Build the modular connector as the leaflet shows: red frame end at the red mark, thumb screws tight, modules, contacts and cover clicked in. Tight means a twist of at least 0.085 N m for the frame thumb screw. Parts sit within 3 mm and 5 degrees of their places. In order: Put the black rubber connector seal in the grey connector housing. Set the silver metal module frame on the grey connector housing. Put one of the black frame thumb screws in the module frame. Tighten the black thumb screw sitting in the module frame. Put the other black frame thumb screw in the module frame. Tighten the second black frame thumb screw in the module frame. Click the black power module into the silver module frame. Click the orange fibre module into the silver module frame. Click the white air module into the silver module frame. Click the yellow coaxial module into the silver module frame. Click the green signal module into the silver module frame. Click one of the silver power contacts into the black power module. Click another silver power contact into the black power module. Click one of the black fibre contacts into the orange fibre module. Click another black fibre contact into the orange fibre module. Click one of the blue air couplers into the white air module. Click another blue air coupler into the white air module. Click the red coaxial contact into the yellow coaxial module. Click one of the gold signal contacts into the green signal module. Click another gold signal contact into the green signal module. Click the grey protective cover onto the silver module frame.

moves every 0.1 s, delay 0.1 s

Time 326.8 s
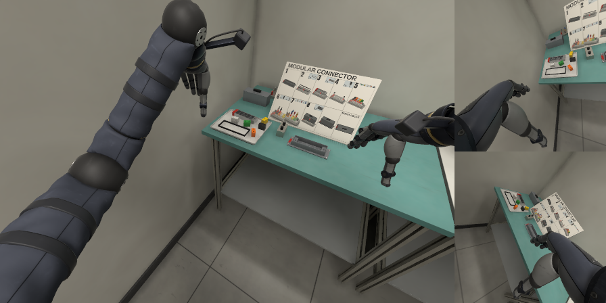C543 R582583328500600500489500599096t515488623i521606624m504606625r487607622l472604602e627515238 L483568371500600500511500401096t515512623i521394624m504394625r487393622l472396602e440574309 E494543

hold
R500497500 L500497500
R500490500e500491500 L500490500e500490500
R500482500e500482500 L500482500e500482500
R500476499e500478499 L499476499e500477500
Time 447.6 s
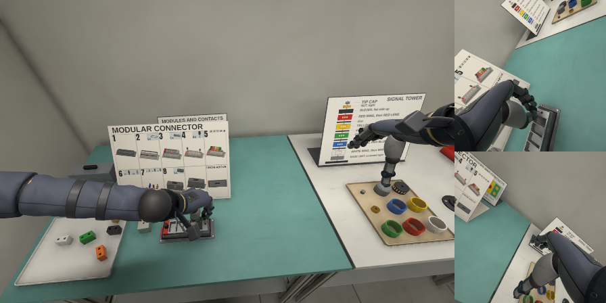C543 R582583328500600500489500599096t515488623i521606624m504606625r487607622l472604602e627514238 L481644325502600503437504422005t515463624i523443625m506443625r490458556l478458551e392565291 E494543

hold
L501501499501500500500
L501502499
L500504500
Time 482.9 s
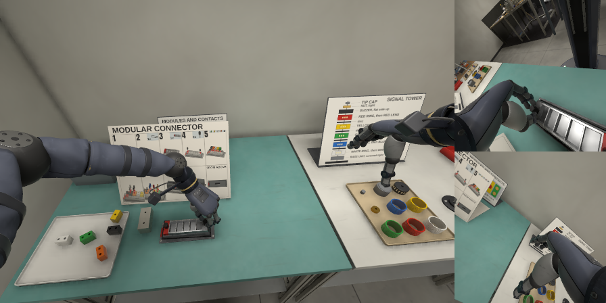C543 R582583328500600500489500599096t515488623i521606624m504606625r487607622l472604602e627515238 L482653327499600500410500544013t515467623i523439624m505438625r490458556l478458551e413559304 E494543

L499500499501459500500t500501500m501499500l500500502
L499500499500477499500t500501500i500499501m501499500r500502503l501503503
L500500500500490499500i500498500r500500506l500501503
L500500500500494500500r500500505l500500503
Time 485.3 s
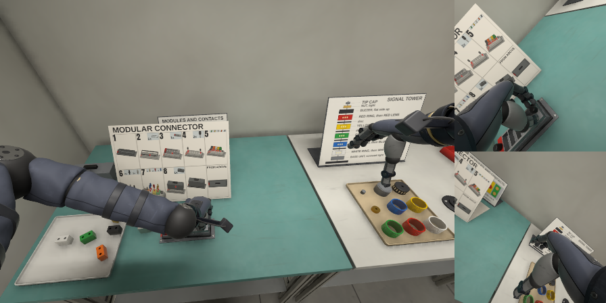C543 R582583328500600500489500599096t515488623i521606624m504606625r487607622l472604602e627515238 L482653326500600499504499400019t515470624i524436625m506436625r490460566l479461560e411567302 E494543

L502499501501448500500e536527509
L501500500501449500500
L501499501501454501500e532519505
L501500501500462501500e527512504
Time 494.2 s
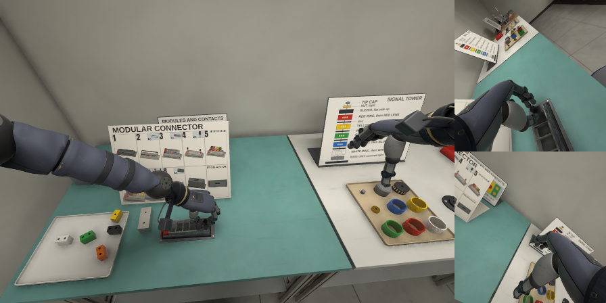C543 R582583328500600500489500599096t515488623i521606624m504606625r487607622l472604602e627515238 L482652327500600500402500480019t514470625i524436626m507436626r490460566l479461559e410545302 E494543

L500500500500492500500
L500500500501492500500
L501500499500493500500
L501499500500493500500e504496501
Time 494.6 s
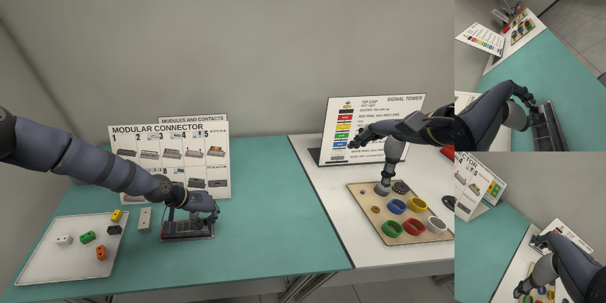C543 R582583328500600500489500599096t515488623i521606624m504606625r487607622l472604602e627515238 L482653327500600500405500469019t514470625i524436626m507436626r490460566l478461560e413542303 E494543

L500499500500487500500e498499499
L499500500500471500500
L499501499500456500500e489518498
L500500499500450500500e478539495
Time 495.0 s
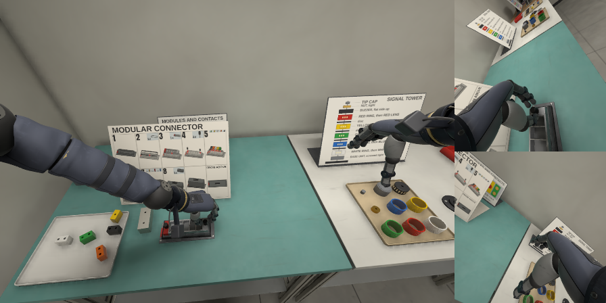C543 R582583328500600500489500599096t515488623i521606624m504606625r487607622l472604602e627515238 L482652327501600500419501441019t514470625i524436626m507436626r490460566l478461560e411545302 E494543

Re501502499 L500501498500449501500e481554495
L499501499499449501500
L500500500500448500500
L502500501501448500500e530529511
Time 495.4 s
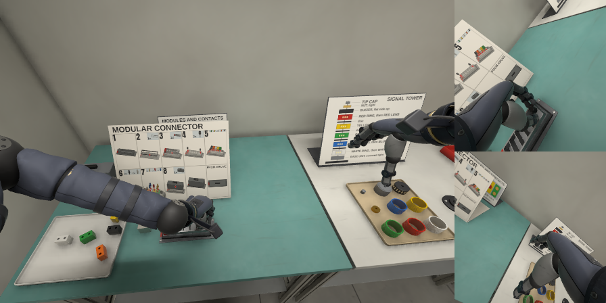C543 R582582328500600500489500599096t515488623i521606624m504606625r487607622l472604602e628515238 L482652326500600499481499402019t514470625i524436626m507436626r490460566l478461560e409564302 E494543

L502500501501448500500
L502499501501449500500e535526508
L501500500501450500500
L501500501501456500500e529521503
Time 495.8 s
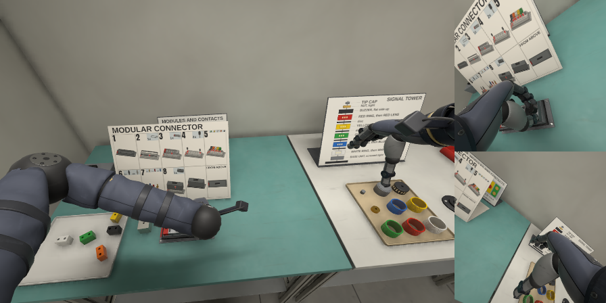C543 R582583328500600500489500599096t515488623i521606624m504606625r487607622l472604602e627515238 L482652326500600499554499416019t514470625i524436626m507436626r490460566l478461560e422575305 E494543

L501500501500465500500e523510503
L501499501500481501500
hold
hold
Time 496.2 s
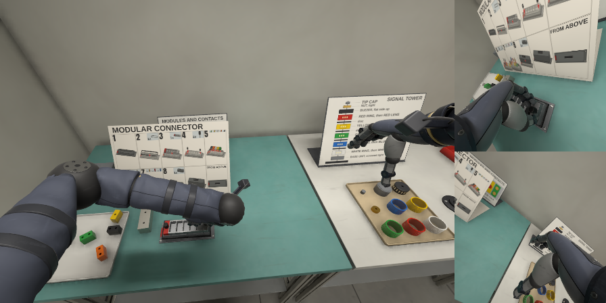C543 R582583328500600500489500599096t515488623i521606624m504606625r487607622l472604602e627515238 L482652326500600500583500444019t514470625i524436626m507436626r490460566l478461560e429578306 E494543

hold
hold
L500501501
hold
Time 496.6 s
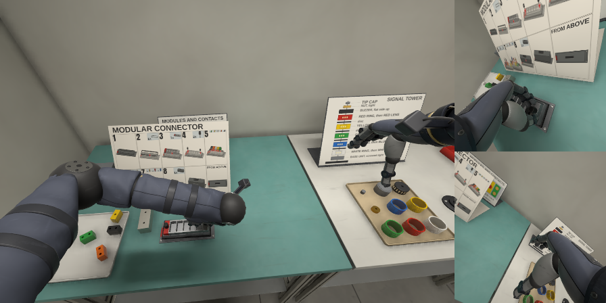C543 R582583328500600500489500599096t515488623i521606624m504606625r487607622l472604602e627515238 L482652327500600500583500444019t514470625i524436626m507436626r490460566l478461560e429578306 E494543

hold
L499500500500501499500t501497500i500502500m500502500
L498501499500502499500t501494500i500505500m500506500
L498500499500505500500t500494500i500505500
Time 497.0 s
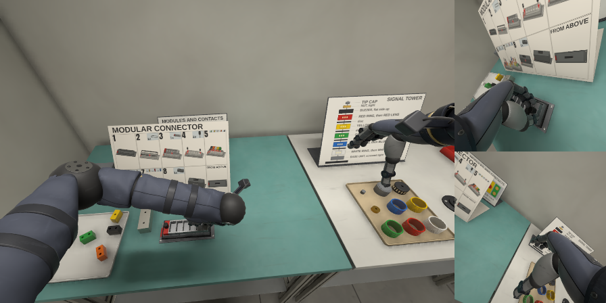C543 R582583328500600500489500599096t515488623i521606624m504606625r487607622l472604602e627515238 L482653327500600500582500443016t515468625i524437626m507437626r490460566l478461560e428578306 E494543

L500500500500511500500t500498499i500501499m500501499
L500500501501526500500t500491497i499502499m499502498r500500499l501500499
L499500500501542500500t501484494i499505498m499505497r500500497l501500497e476477499
L498500500500549500500t502476490i498510496m499509495
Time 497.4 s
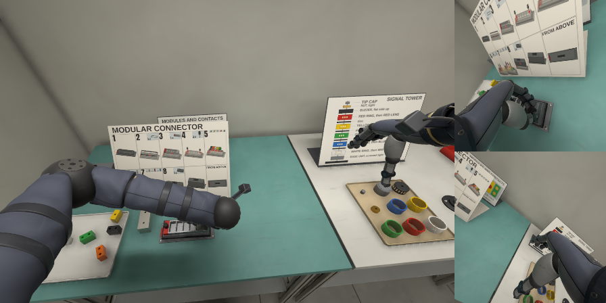C543 R582583328500600500489500599096t515488623i521606624m504606625r487607622l472604602e627515238 L482653327500600500563500423009t515465624i523441625m506441624r490460565l479461559e422573306 E494543

L497499501500551500500t504466483i498514494m499514493r500500497l500500497e465472493
L497499501500551500500r500500497e465470491
L497499502500551500500t501466482i498514494m500514493r500500497l501500498e463479486
L497499502500551500500t498470484i497513495m501512494r500500497l501499498e460486482
